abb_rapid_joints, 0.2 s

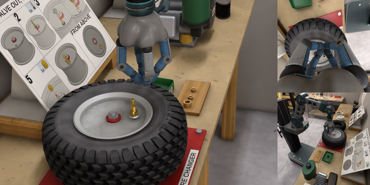R joints 28 -37 19 93 0 68 -118, 603 -16 201, 0 0 -100, -60 80 0, 6, tips 0 -13 154, 12 0 155, 0 12 155, -12 0 155. Torso joints 589. Camera 201 777 734, 39 -74 -54, -90 -43 -7
MoveAbsJ [28.2,-37.3,19.4,92.6,0.2,67.8,-117.8], vmax, fine, tool0;
g_MoveTo 5.6;
Set_thumb [0.0,-12.5,154.4];
Set_index [12.2,0.0,155.0];
Set_middle [0.0,12.0,155.0];
Set_ring [-12.3,0.0,155.0];
Set_torso [589.4];

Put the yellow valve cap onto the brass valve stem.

MoveAbsJ [26.4,-40.3,20.5,89.9,0.0,69.4,-133.1], vmax, fine, tool0;
g_MoveTo 0.0;
Set_thumb [0.0,9.2,139.6];
Set_index [-23.0,0.0,127.2];
Set_middle [0.0,-22.8,127.3];
Set_ring [22.8,0.0,127.2];
